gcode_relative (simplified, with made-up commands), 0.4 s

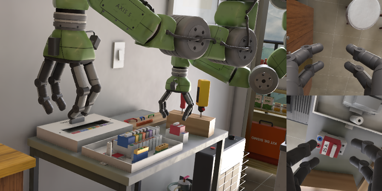R 389 -81 949, -1 1 -100, 95 32 0, 58, tips 18 -37 146, 18 37 147, -18 37 147, -18 -37 146. L 207 643 1125, 0 0 -100, -99 -11 0, 39, tips 18 28 146, 18 -27 146, -18 -27 146, -18 28 147. Base. Camera -324 1145 1313, 57 -80 -21, -80 -59 8

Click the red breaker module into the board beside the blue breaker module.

T1 G91 G1 X-5.7 Y-29.3 Z-8.2 A-0.4 B-0.7 C-15.9 S57.7
T2 G91 G1 X0.0 Y0.0 Z0.0 A0.0 B0.0 C0.0 S38.4
